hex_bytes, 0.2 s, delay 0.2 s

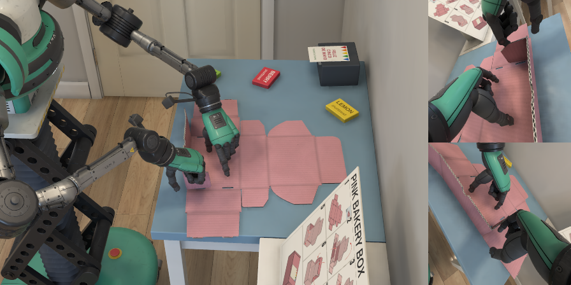R -120 1176 1147, -2 100 -1, 91 2 42, 25, tips 15 18 124, 15 73 125, 6 44 74, -10 40 66, -22 39 59. L -48 1215 1263, 1 100 -1, -45 1 89, 61, tips 14 6 124, 15 -96 126, 6 -43 71, -10 -40 62, -21 -40 56. Base. Camera 2080, -3 67 74, 100 5 0

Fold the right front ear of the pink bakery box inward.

81483C7F07F480C837B568008008008008008008008008007F47FF8038008008008008008008008008008718007A380880A85B8088008017E58017FE7F28038007EA800800800
